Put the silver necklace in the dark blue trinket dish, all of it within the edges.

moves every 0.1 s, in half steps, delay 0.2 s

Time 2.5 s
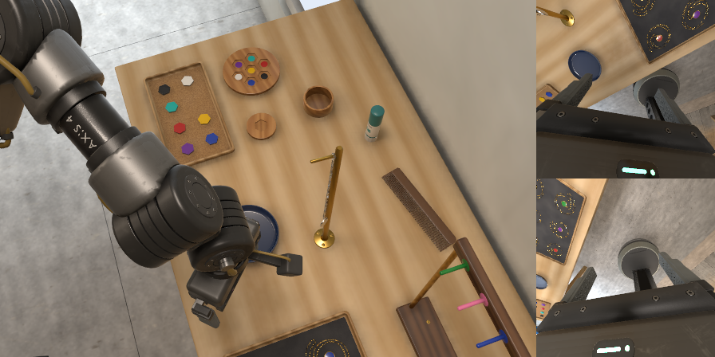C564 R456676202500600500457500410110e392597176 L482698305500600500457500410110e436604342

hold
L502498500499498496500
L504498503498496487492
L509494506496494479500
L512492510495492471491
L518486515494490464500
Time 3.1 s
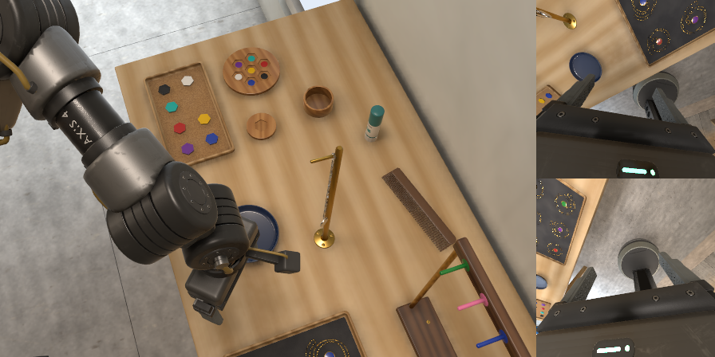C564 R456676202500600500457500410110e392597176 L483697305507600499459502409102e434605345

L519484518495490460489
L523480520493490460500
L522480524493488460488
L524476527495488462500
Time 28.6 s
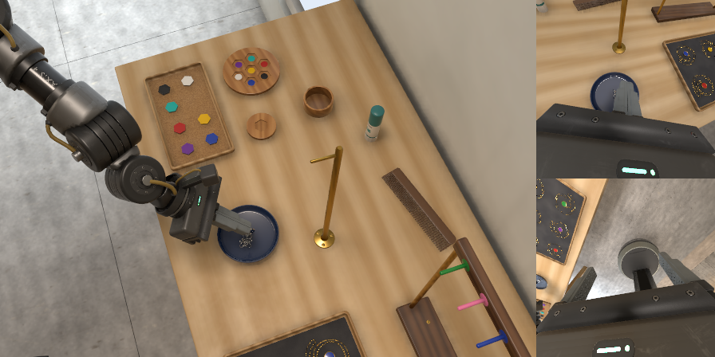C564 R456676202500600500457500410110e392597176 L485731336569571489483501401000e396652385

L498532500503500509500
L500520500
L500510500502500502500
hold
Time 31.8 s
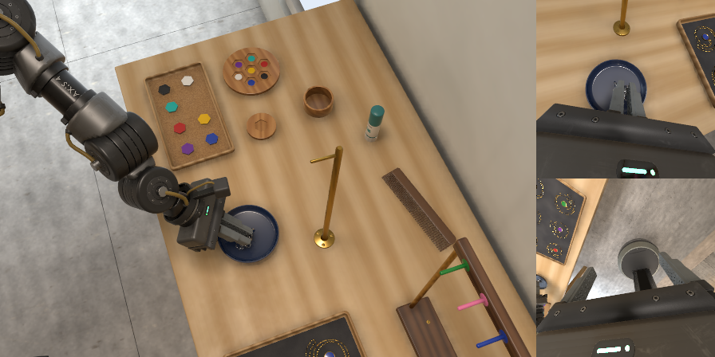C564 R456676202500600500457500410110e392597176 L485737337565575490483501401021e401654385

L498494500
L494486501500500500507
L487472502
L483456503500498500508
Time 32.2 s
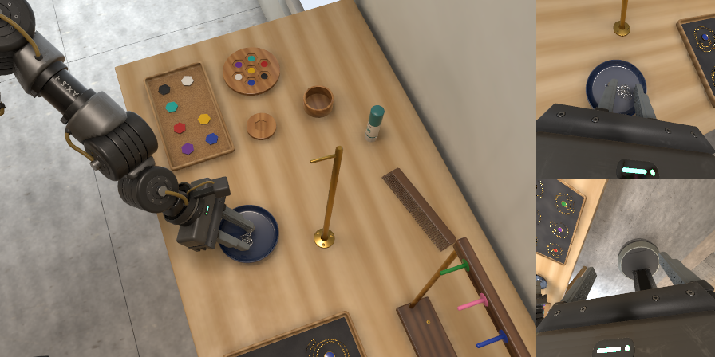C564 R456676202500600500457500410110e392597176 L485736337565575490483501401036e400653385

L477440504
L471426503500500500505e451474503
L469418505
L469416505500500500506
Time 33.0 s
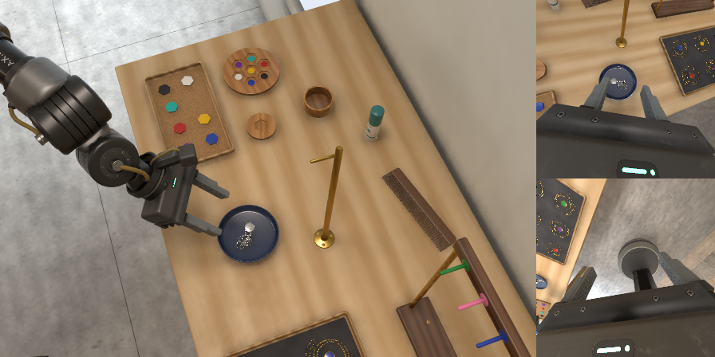C564 R456676202500600500457500410110e392597176 L475711338565575490484501401055e384642385

hold
hold
hold
hold
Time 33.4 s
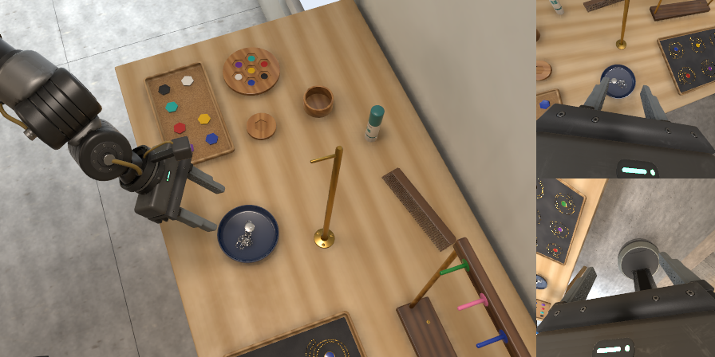C564 R456676202500600500457500410110e392597176 L474709338565575490484501401055e383641384

hold
hold
hold
hold
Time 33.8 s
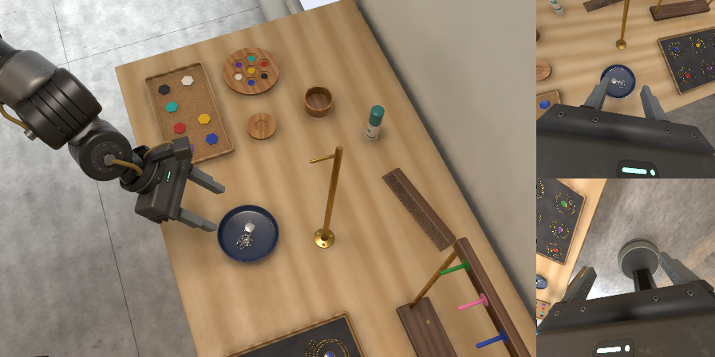C564 R456676202500600500457500410110e392597176 L474709338565575490484501401055e383641384

hold
hold
hold
hold
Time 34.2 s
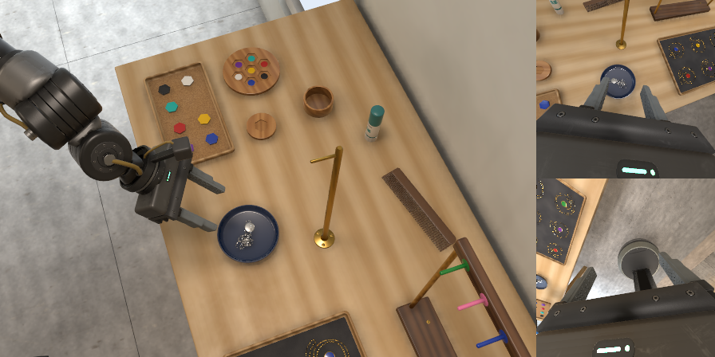C564 R456676202500600500457500410110e392597176 L474709338565575490484501401055e383641384

done
